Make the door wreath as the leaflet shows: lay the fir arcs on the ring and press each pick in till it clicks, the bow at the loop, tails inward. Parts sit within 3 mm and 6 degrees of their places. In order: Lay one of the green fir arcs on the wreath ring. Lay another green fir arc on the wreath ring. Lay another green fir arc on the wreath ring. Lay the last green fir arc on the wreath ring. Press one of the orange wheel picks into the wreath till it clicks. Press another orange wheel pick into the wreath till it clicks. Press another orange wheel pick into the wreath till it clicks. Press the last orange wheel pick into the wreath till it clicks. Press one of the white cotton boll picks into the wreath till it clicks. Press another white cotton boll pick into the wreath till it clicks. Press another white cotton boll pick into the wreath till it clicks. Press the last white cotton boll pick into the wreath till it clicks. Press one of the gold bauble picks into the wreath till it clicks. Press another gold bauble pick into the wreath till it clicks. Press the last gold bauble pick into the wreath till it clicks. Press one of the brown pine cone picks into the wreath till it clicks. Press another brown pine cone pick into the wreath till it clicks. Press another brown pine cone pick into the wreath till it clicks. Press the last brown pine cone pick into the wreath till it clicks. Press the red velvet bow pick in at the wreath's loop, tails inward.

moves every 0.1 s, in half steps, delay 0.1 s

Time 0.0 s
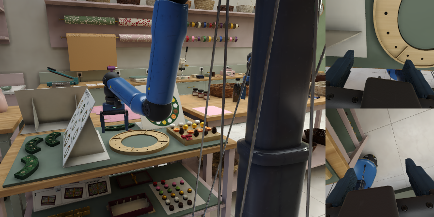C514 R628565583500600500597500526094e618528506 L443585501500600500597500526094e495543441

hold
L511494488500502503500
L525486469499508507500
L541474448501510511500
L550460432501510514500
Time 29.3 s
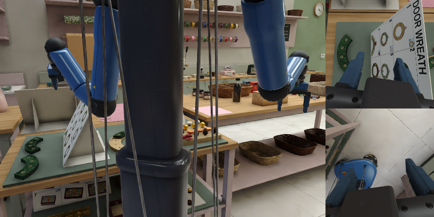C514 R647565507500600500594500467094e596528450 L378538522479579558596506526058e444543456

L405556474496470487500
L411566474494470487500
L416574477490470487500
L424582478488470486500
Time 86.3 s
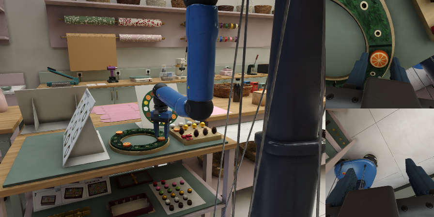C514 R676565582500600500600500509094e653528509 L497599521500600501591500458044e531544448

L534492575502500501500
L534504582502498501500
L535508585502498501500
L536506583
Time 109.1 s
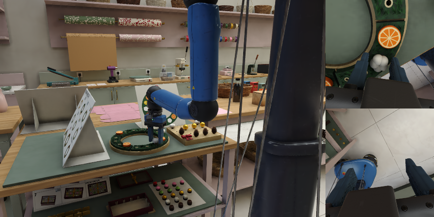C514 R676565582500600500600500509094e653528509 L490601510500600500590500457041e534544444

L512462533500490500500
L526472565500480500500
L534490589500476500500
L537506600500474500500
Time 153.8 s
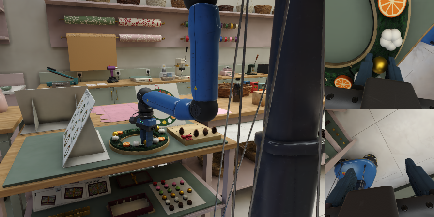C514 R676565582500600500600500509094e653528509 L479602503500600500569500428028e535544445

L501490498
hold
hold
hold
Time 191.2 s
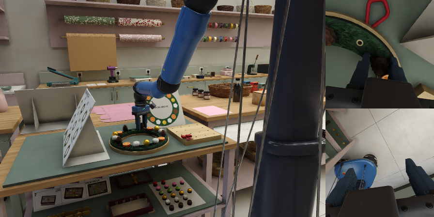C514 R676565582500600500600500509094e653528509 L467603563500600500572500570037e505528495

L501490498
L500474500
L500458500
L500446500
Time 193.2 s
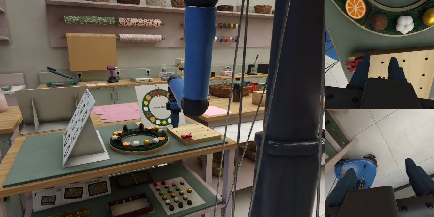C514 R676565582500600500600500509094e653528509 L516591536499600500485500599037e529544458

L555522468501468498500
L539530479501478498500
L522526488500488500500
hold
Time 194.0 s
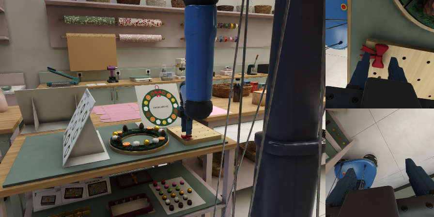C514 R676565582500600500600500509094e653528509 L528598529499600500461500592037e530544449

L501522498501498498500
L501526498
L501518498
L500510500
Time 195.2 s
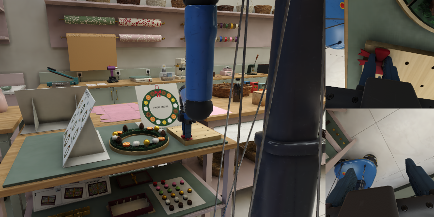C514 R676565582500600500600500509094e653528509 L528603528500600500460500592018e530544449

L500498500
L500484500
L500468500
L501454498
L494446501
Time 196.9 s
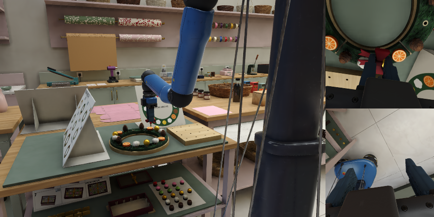C514 R676565582500600500600500509094e653528509 L479587548501600500461501592017e515538479

L402500541
L409506538502502501500
L431518528
L459524517
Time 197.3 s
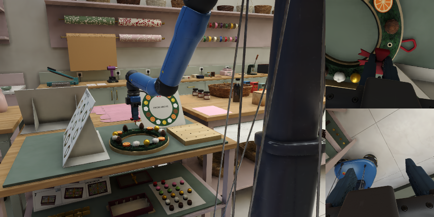C514 R676565582500600500600500509094e653528509 L457587557501600499462501592017e502529492

L484518507
hold
hold
hold
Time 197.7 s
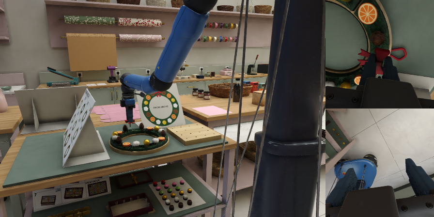C514 R676565582500600500600500509094e653528509 L451591559501600500462500592017e498526495

L500500500
hold
L506502506
L520506513499500502500
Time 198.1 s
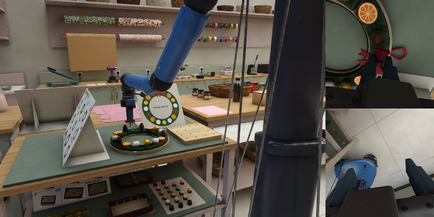C514 R676565582500600500600500509094e653528509 L452591560501600500462500592017e498526495

L523512512
L513520506
L503526502502500501500
L500530500
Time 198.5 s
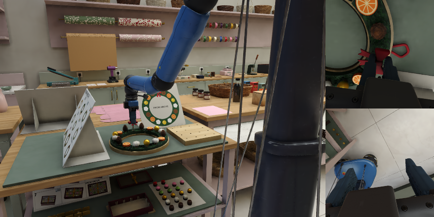C514 R676565582500600500600500509094e653528509 L455594562500600499462501592017e499526496

L498534499
L498534499
L500530500
L500526500
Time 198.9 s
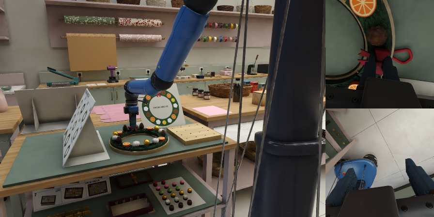C514 R676565582500600500600500509094e653528509 L455602561500600500462500592017e499525497

L500522500
hold
L500512500
L500496500
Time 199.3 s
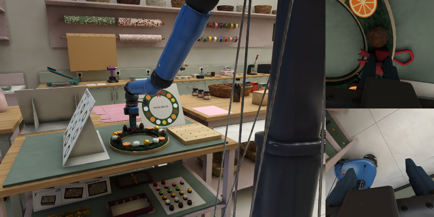C514 R677565582500600500600500509094e653528509 L455602561499600501462499592017e498524497

L502488501
hold
L499486502
L499488502
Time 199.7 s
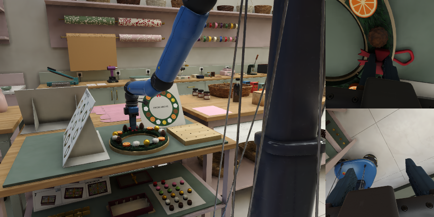C514 R676565583500600500600500509094e653528509 L455602561500600500462500592017e499525496

hold
hold
hold
L499500502
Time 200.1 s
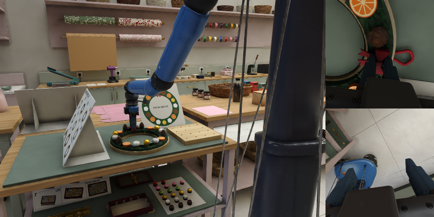C514 R676565582500600500600500509094e653528509 L455602561500600500462500592017e499525496

L499506502500500500519
hold
hold
hold
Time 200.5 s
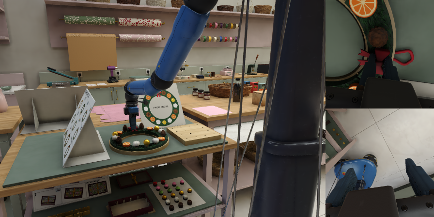C514 R676565582500600500600500509094e653528509 L455602561500600500462500592017e498524497

hold
hold
L501496498
L501478498
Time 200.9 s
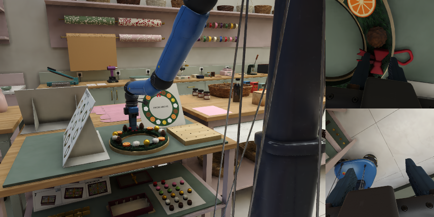C514 R676565582500600500600500509094e653528509 L455602562500600500462500592036e499525497

L502458497500502500500
L513442482500514500500
L528436466500528500500
L545450446498534499500
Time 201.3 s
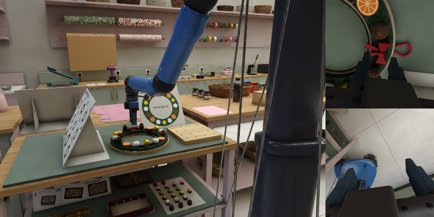C514 R676565582500600500600500509094e653528509 L457592559499600501469499595036e501528494

L559468431498538499500
L567482422498538499500
L572490422497538501500
L573496423497540501500
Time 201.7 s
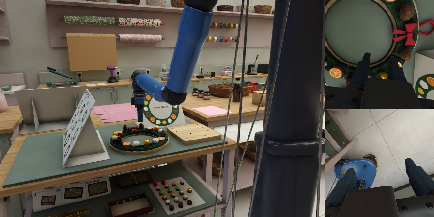C514 R676565582500600500600500509094e653528509 L472585542499600500500500600036e514539475

L575502424498540499500
L575504424498538499500
L578506424498538499500
L578506424498540499500
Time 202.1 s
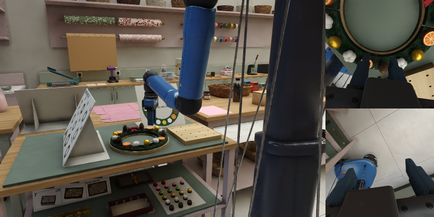C514 R676565582500600500600500509094e653528509 L488586526499600500529500596036e526544457

L578506424498540499500
L579508426498538499500
L579508426499538497500
L579506426499538497500
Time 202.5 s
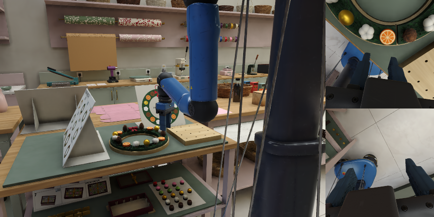C514 R676565582500600500600500509094e653528509 L506587509499600500556501583036e536543437

L579506426498538499500
L577506425500538500500
L573504428501536498500
L559504442499528497500
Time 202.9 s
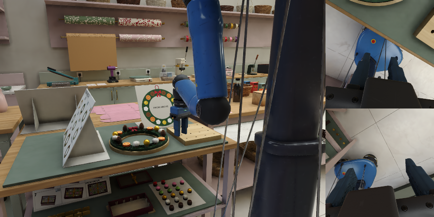C514 R676565582500600500600500509094e653528509 L521588495499600500575501566036e537539420

L541504460499520497500
L520502479501510498500
hold
hold
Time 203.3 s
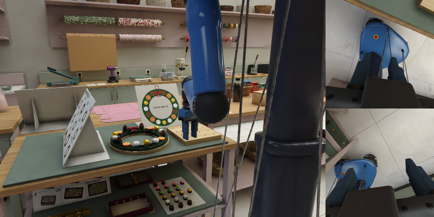C514 R676565582500600500600500509094e653528509 L528589488500600500583500556036e533534408

hold
hold
hold
L503500499
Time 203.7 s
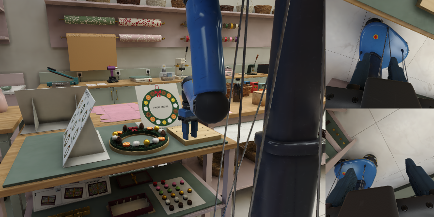C514 R676565582500600500600500509094e653528509 L528589488500600500583500556036e533534408

hold
hold
hold
hold
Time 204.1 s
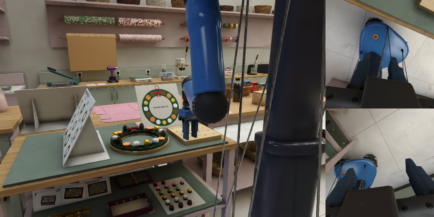C514 R676565582500600500600500509094e653528509 L528589488500600500583500556036e532534408

hold
hold
hold
hold
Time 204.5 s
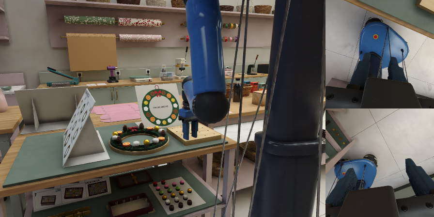C514 R676565582500600500600500509094e653528509 L528589488500600500583500556036e532534408

hold
hold
hold
hold
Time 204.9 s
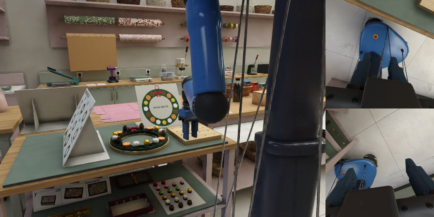C514 R676565582500600500600500509094e653528509 L528589488500600500583500556036e532534408

done
